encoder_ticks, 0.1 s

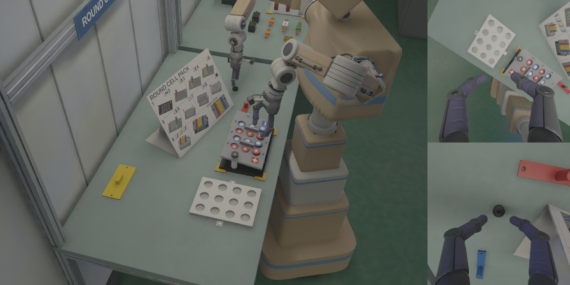R joints 89 55 -122 109 -59 -10 75, 314 -370 58, -1 0 -100, 41 91 0, 40, tips 0 -29 146, 0 28 147. L joints 140 38 -118 129 -69 18 -80, 361 259 334, 24 0 -97, 22 -97 6, 43, tips 0 30 146, 0 -30 146. Torso joints 597. Base. Camera 685 1331 1369, -11 -70 -71, -99 15 0
3063,2670,658,3283,1382,1930,2905,40,0,-29,146,0,28,147,3636,2485,701,3513,1265,2249,1138,43,0,30,146,0,-30,146,597,0,0,2048

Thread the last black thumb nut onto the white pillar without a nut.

3044,2665,656,3274,1399,1916,2894,40,0,-30,146,0,28,147,3636,2485,701,3514,1265,2249,1139,43,0,30,145,0,-30,146,597,0,0,2048
